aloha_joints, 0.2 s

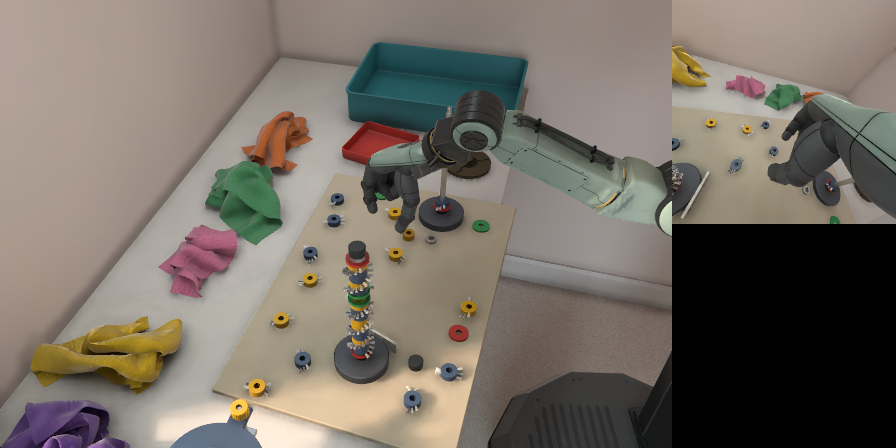R joints 5 -3 120 -16 -81 40, 547 -73 200, 13 12 -98, 72 -70 1, 30, tips 20 21 149, 20 89 150, 8 52 90, -13 48 79. Torso joints 755. Camera 537 771 960, 9 -73 -68, -100 -7 -5
[0.088, -0.057, 2.096, -0.278, -1.419, 0.695, 0.26, 0.020, 0.021, 0.149, 0.020, 0.089, 0.150, 0.008, 0.052, 0.090, -0.013, 0.048, 0.079, 0.755]

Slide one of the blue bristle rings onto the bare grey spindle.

[-0.082, -0.114, 2.095, -0.416, -1.432, 0.990, 0.25, 0.020, 0.023, 0.149, 0.020, 0.090, 0.150, 0.008, 0.053, 0.090, -0.013, 0.048, 0.079, 0.755]
